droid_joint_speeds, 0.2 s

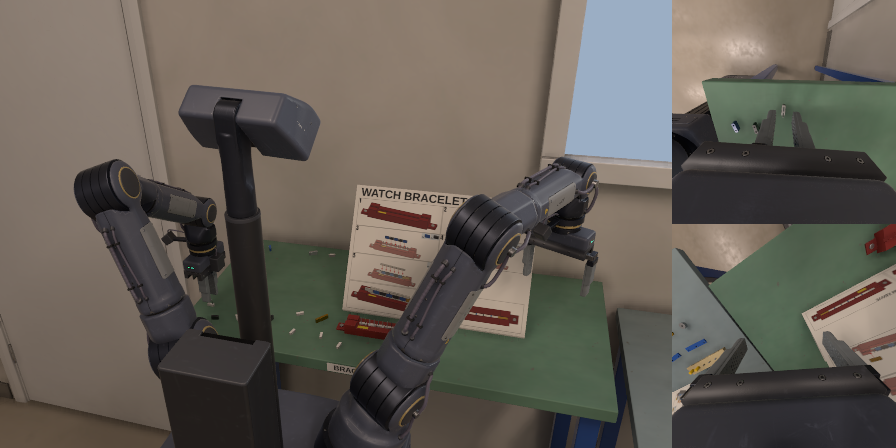R joints 29 8 3 77 -18 87 -2, 382 -472 181, 0 0 -100, 41 91 0, 110. L joints 9 5 -1 117 -24 57 -91, 353 308 36, 0 0 -100, 100 -6 0, 23. Torso joints 483. Base. Camera -766 -379 887, 84 27 -47, 29 -96 -3

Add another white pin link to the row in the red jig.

[0.00, 0.00, 0.00, 0.00, 0.00, 0.00, 0.00, 0.00, 0.01, 0.01, -0.01, 0.03, -0.01, -0.04, 0.00, 0.79, 0.000, 0.000, 0.000, 0.00]
